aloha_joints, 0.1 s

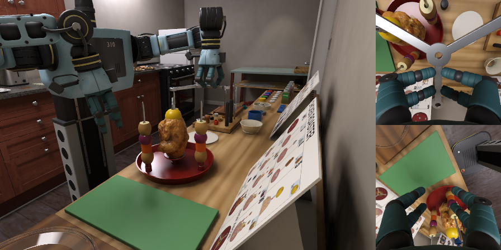R joints 98 66 -88 131 98 -85 -92, 376 -177 1018, 7 16 -99, -92 38 -1, 48, tips 18 -32 131, 19 32 132, -19 32 132, -19 -32 131. L joints 101 44 -89 102 99 -97 -24, 471 165 1052, 1 0 -100, -14 99 0, 6, tips 19 11 108, 19 -11 108, -19 -11 108, -19 11 108. Torso joints 698. Base. Camera 855 -477 1197, -57 75 -34, 80 60 -2
[1.771, 0.771, -1.551, 1.772, 1.733, -1.687, -0.417, 0.06, 0.019, 0.011, 0.108, 0.019, -0.011, 0.108, -0.019, -0.011, 0.108, -0.019, 0.011, 0.108, 1.706, 1.152, -1.534, 2.287, 1.716, -1.481, -1.608, 0.43, 0.018, -0.032, 0.131, 0.019, 0.032, 0.132, -0.019, 0.032, 0.132, -0.019, -0.032, 0.131, 0.698, 0.000, 0.000, 0.000]

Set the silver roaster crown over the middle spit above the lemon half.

[1.793, 0.643, -1.527, 1.849, 1.790, -1.684, -0.207, 0.00, 0.018, 0.005, 0.104, 0.019, -0.001, 0.101, -0.019, -0.001, 0.101, -0.019, 0.002, 0.101, 1.705, 1.153, -1.535, 2.288, 1.715, -1.479, -1.608, 0.43, 0.018, -0.032, 0.131, 0.019, 0.032, 0.132, -0.019, 0.033, 0.131, -0.019, -0.033, 0.131, 0.699, 0.000, 0.000, 0.000]
